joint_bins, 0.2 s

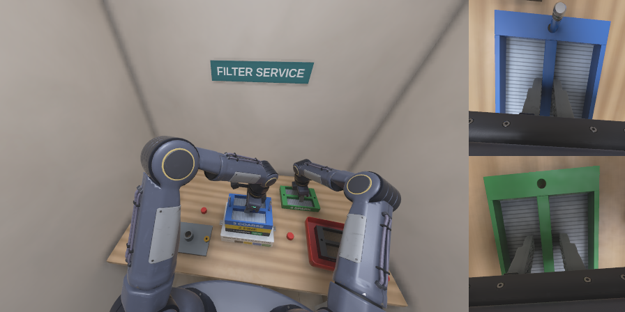R joints 12 62 14 65 -52 62 -67, 607 -286 811, 0 -21 -98, -100 -1 0, 34. L joints -30 46 8 93 -34 67 -32, 423 1 939, -1 21 -98, 100 1 -1, 13. Torso joints 517. Base. Camera 58 10 1540, 75 10 -65, 13 -99 0

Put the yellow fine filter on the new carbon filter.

128 127 128 130 127 126 129 17 128 129 128 128 128 127 129 79 128 128 128 128
